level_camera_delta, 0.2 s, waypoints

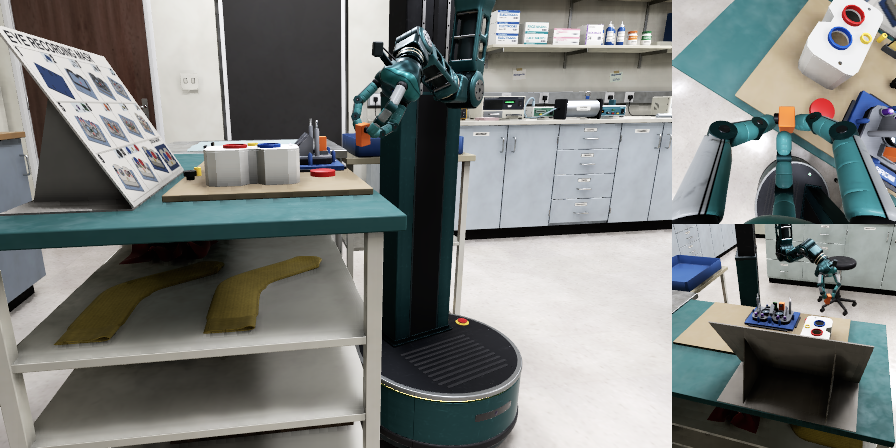R 66 47 898, -53 79 -31, -26 19 95, 16, tips 0 -20 152, 18 10 152, -7 4 147. Base. Camera 1014, 0 26 97, 100 1 0

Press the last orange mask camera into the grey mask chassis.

R465509482483504505485t500509496i490491494m499500500 B500500500
